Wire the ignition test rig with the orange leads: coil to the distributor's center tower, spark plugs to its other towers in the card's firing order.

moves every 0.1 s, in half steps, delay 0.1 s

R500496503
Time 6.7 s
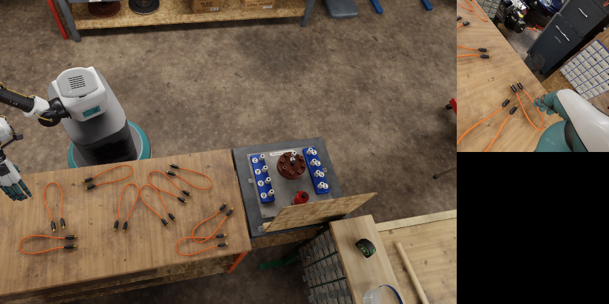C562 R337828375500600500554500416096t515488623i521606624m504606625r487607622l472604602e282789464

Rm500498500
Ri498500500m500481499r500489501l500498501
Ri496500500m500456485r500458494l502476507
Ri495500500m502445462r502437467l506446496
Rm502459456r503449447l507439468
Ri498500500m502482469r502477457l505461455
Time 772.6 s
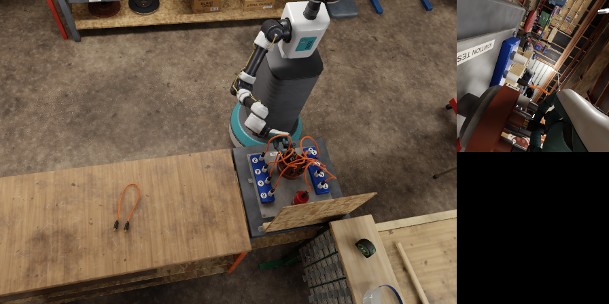C562 R614848429537521409593494536000t514539603i519563607m507545563r489543556l478542551e563866536

R504490505
hold
hold
hold
hold
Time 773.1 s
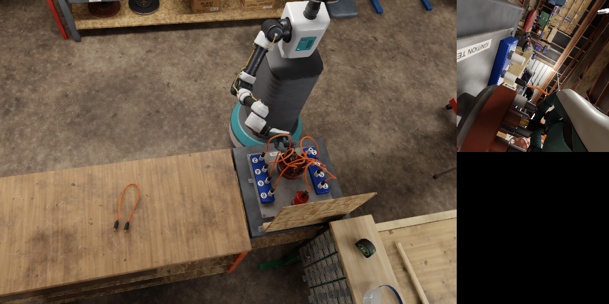C562 R614846430537521409593494536000t514539603i519563607m507545563r489543556l478542551e563866536

R502508501502500501500
R500516500
R498520499504500501500
R498520499
R500518500
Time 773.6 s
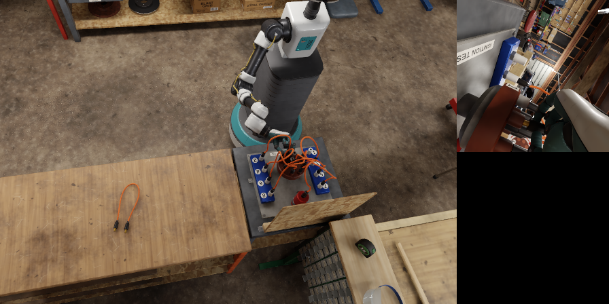C562 R614848429537522409593494536000t513539603i518563607m507545563r489543556l478542551e564866536

hold
hold
hold
R502504501t509521486i507470479m500500501r500500501
R500498503t507511496i503481490m500500502r500499504l501499503
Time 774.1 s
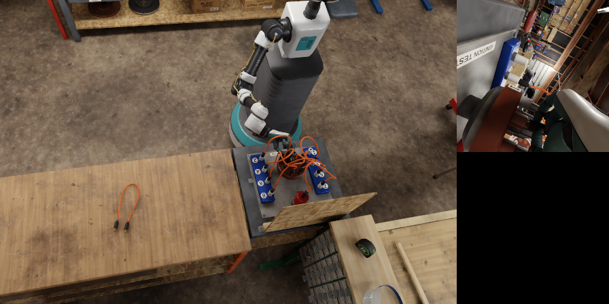C562 R614849429537522410593493536000t512539603i518563607m507545563r489543556l478542551e564866536

R500496503t505495502i500497498m500499509r501498508l501497505
R500498503497500500500t504490503i499504500m500500508r500499505l500498504
R502494501496500502500t504490503i499505500
R502486501495500504500t502491502i499505500m500500503r500500502l500500502
R503476502492500504500t500497501i499502500m499500503
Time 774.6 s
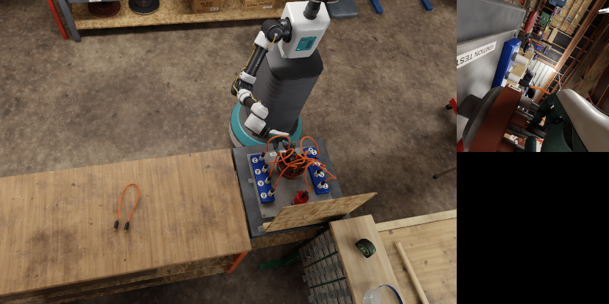C562 R614848429536522410593495536012t518528606i518566608m507545571r490541562l478539556e564866536

R505476504492500504500t500501500m499499504r500500502
R506478502492500504500i500499500m500499502r500500502l501500502
R506482502493500502500
R503488502496500502500
Rr500499501l500500501
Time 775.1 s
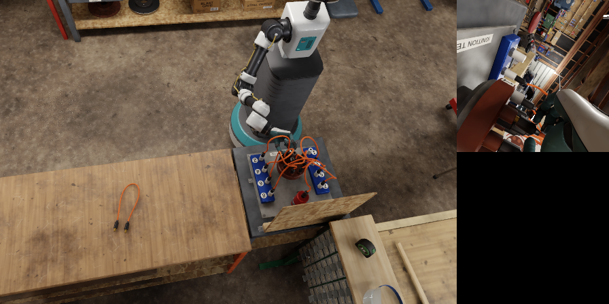C562 R614844429536518408593500536012t518528607i517567608m506543574r490541565l479539559e564866535

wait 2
Rt500504500i501495500
R503496502
Rt500504500i501495500
Ri500495500
Rt500502499i500495500
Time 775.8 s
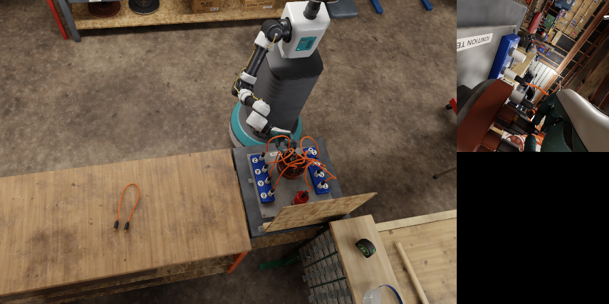C562 R614844429536518408593500536006t518531607i518562608m506543574r490540566l478539560e565866535

Rt499497499i500495500
Rt500499499i500499499
Rt501510495i502490494m500500498r500501498l500500498
R498504499t502518492i503486490m500500497r500500497l501500497
R497510498502500501500i503487492m500500497r500500497
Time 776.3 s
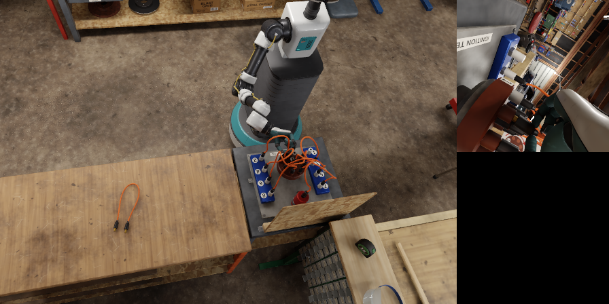C562 R615843429536517408593500536001t517534605i519556607m506543573r490540565l478539559e565865534

R497516498503500502500t502517491i503484490m500500497r500500497l501501497
R497520498t503520489i504481488m500500497r500500497
R497520498503500502500t504522486i505478485m500500497r500500497l501500498
Rt505525483i506475481m500500497r500500497l500500498
Rt505527480i507473478m500500497l500500498
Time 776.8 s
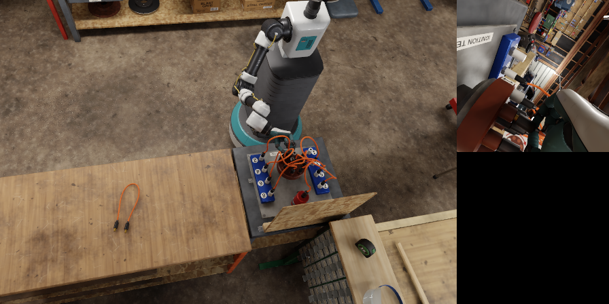C562 R614844429536518408593500537000t517537604i519556607m507544569r490540561l479540555e565865534

Rt505527479i507472476m500500497r500501497l500500498
Rt505526480m500500497l500501498
Ri507471475m500500497
Rt506524480i507474477m500501498r499501499
Rt506525480m500500498l500501499
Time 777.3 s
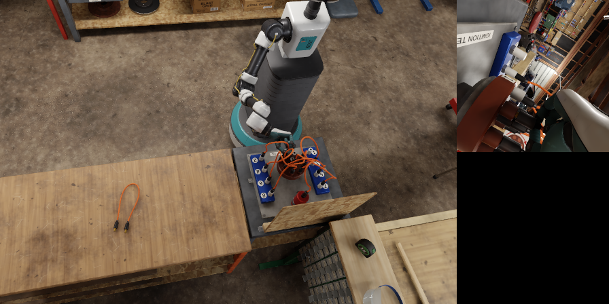C562 R615844427536518408593500536000t517543603i520550605m507545564r490541557l479541552e565865533

R497520508r500501499
R495526506504500501500t506526478i507474475r500501499
R494534505506500502500i507473474r500502499
R493542502508500503500
R492550501t508526477i507472473
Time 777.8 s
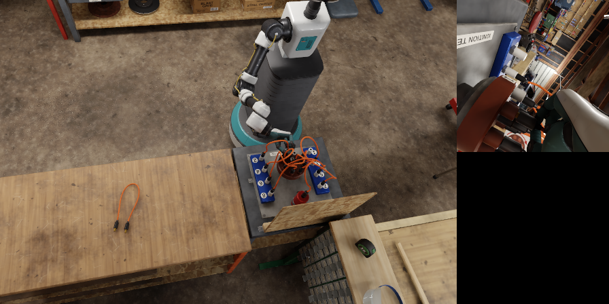C562 R614844428536518408593500536000t515544604i519551607m507546563r490543556l478542551e565865533

R490552503508500503500t509526476i508473472
R485546507t512524478
R485546504
R486546502506498502500
R485544504
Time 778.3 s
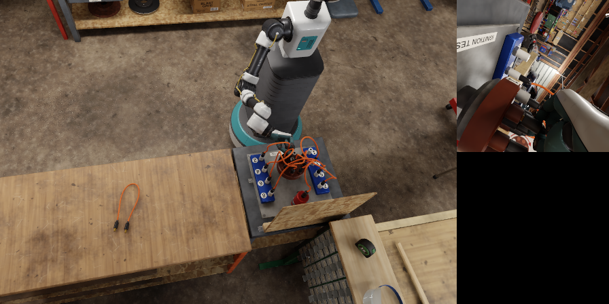C562 R615846427535521409593500536000t510552603i520544606m506546560r490544555l478542551e567865532

R484542508t513521478
R485528511502500501500
R488508513497500500500
R491492516494498498500
R493480520492498497500
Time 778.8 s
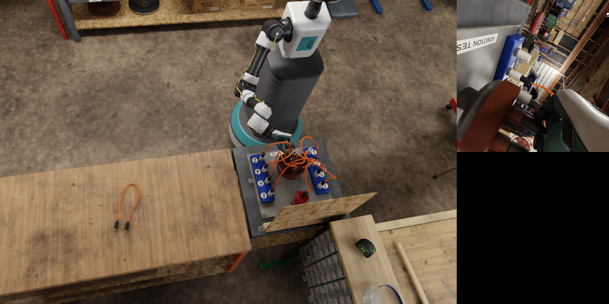C562 R615847427535521409593500536000t511553603i520544606m506546560r490544555l478542551e567866533

R493476520
R493478520
hold
R493480520
hold
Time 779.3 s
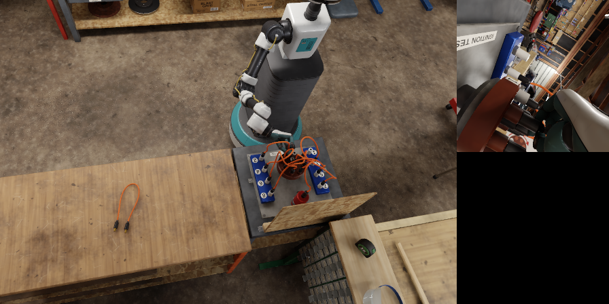C562 R615846427535518408593500536000t511553603i520543606m507545561r490544556l478542551e566866534

hold
R497488510t512520479i506479475m500500502r500499500
R500494503t510510488i504488485r500499502l500499501
R500496503502500501500t506492500i499508498m500500506r500498506l501499503
Rt503477503i497522502m499498509r500496507l501498507
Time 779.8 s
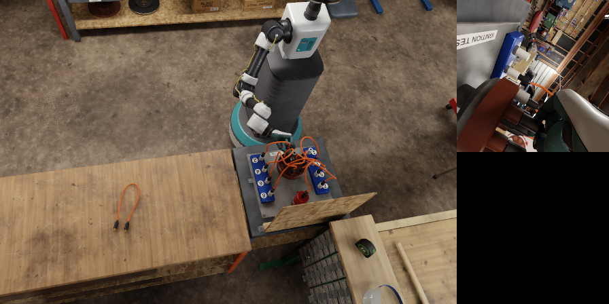C562 R616846427535517408593500536000t511553603i521543606m507545561r490543556l478541551e566866534

Rt506474504i497523502m499498510r500498508l500499505
Rt506474504i497523501m499499509r500499507l500499503
R500500507t505490501m500501510l500500502
R501504508t502499500i500501500m500502510r500500504
R500506510500500500500t500504500i500497501m500502509l500500502
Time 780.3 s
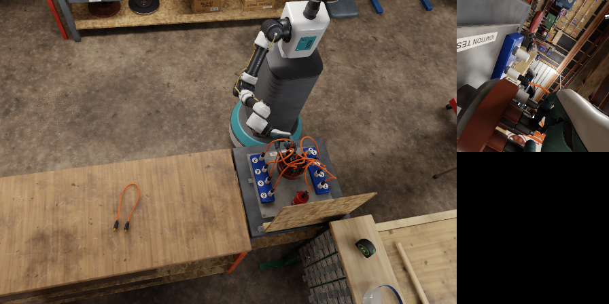C562 R614846428535517408593500536018t517524607i517570607m506543573r490540566l478539558e566866535

R500506510t499503500i500496501
R500504507i500498500r500500499
Rm500501503r500500498l501500500
Rm500499501
Rm500499500
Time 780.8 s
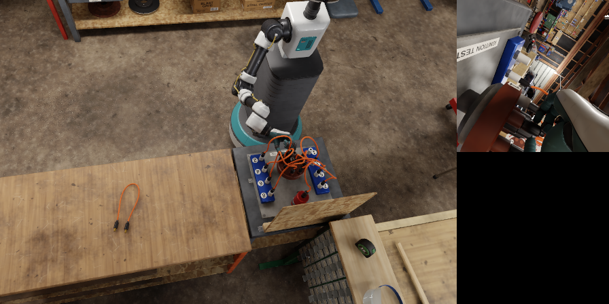C562 R615847429535517408593500536013t517528607i517567608m506545580r490540568l478539559e565867536

R502496501m500498499r500500499
Rm500499498
Rm500500498
R500496500m500500498
Rm500500497
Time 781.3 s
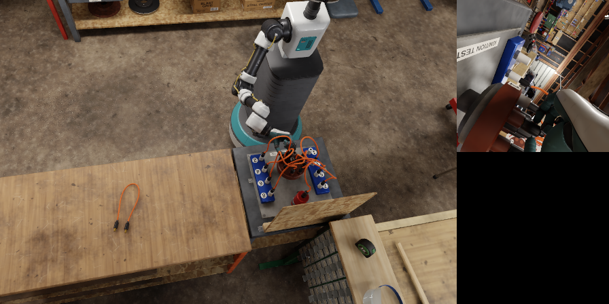C562 R614847429535517408593500536012t517528607i517567608m506544579r490540566l479539559e565867536

Rm500500497
Rm500500496
Rm500500498
hold
Rt501505500i501495500
hold
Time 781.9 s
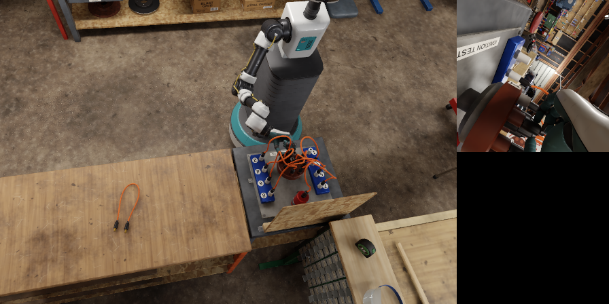C562 R614847429535517408593500536012t517528607i517566608m506544574r490540566l479539559e565867536

Ri501495500
Ri499500500
hold
Rt500502497i501494497
Rt502515491i504482490m500500497r500500498l500500498
R503496502t503525483i506474481r500500497
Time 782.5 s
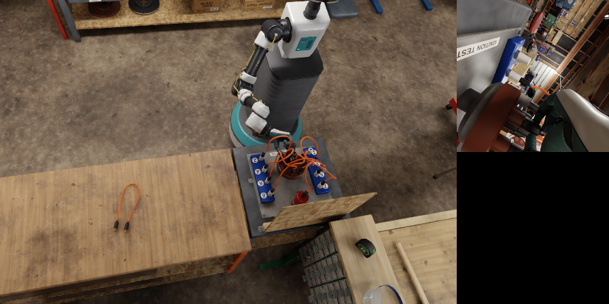C562 R614847429535517408593500536004t518533605i518561607m506544574r490540566l479539559e565867536

Rt504529480i507472478m500500497r500500497l500500497
Rt504529480m500500497r500500497
Rm500500497r500500497l501501498
Ri507472479m500500497r500500497l501501498
Rm500500497r500500497l501501498
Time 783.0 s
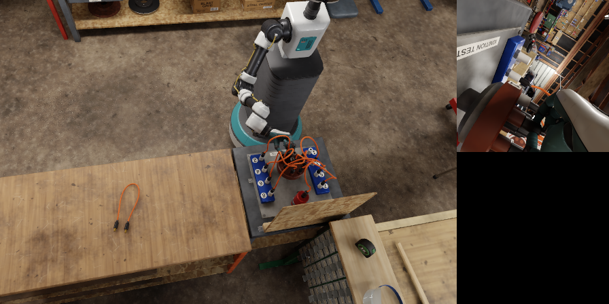C562 R614847429535517408593500536001t518536605i518560606m506544569r490540562l479540555e565867536

hold
R504496501t504528479i507471478m500500497r500501497l500500498
R504492501
R505486504497500500500
R504484505i507470477m500501498r499501498l500501499
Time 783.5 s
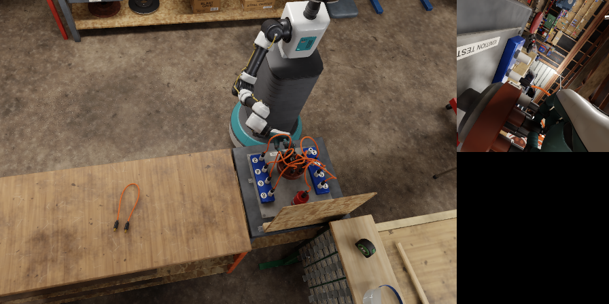C562 R614847429535518408593500536000t518537605i518560607m506544565r490541558l479540552e565867536

hold
hold
R503490502t503524483i506473482r500501499
R502496501500500500500t501511494i502487494
R503496502t500499500i500499500r500500501
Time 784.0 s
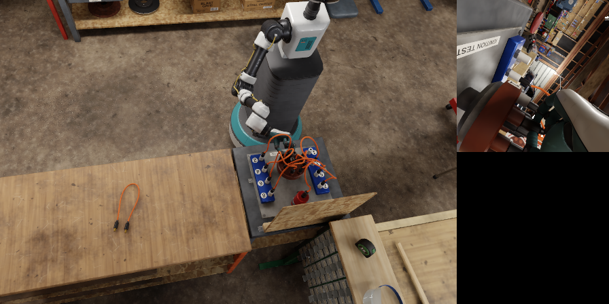C562 R614847429536516408593501536001t519536605i519560607m506545563r490542556l478542552e565867536

R504496505t500498500i500502499r500499501
R500494510t500496501i500504499
R495494521t498492500i499508499m500499504r500500502l500498502
R488490533t498491500i499508500m500500506r500500504l501498503
R484486543t498494500i499505500m500500507r500499503l500498505
